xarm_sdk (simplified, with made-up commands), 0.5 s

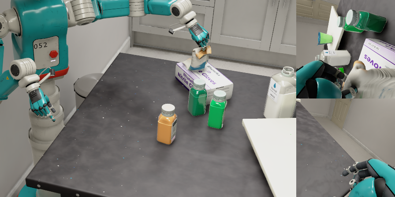R 377 -81 102, 17 47 -86, 94 -34 0, 24, tips 10 7 82, 10 54 83, 4 29 49, -6 27 43, -14 26 39. L 308 504 165, 1 44 -90, -100 3 0, 0, tips 10 -25 81, 11 -38 81, 5 -29 44, -6 -28 39, -14 -26 36. Camera 1472 -399 888, -72 43 -54, 49 87 3
right.set_servo_cartesian([376.8, -81.5, 101.8, -180.0, -30.2, 70.0])
right.set_gripper_position(322)
right.move_thumb(10.2, 7.4, 82.4)
right.move_index(10.1, 53.7, 82.8)
right.move_middle(4.2, 29.0, 49.5)
right.move_ring(-6.4, 26.6, 43.3)
right.move_little(-14.5, 26.2, 39.4)
left.set_servo_cartesian([308.0, 503.5, 165.3, -179.9, 25.8, -91.7])
left.set_gripper_position(0)
left.move_thumb(10.3, -24.9, 80.7)
left.move_index(10.7, -37.5, 81.5)
left.move_middle(4.6, -28.8, 44.0)
left.move_ring(-6.4, -27.7, 39.0)
left.move_little(-13.8, -26.3, 35.8)

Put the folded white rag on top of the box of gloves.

right.set_servo_cartesian([376.5, -81.4, 101.8, -179.9, -30.3, 69.9])
right.set_gripper_position(329)
right.move_thumb(10.2, 7.5, 82.5)
right.move_ring(-6.4, 26.7, 43.3)
right.move_little(-14.4, 26.2, 39.5)
left.set_servo_cartesian([351.6, 508.5, 116.9, -179.9, 25.8, -91.7])
left.set_gripper_position(7)
left.move_thumb(10.2, -27.0, 79.6)
left.move_index(10.6, -35.3, 80.6)
left.move_middle(4.6, -28.9, 44.7)
left.move_ring(-6.5, -27.1, 39.5)
left.move_little(-13.5, -26.3, 35.8)
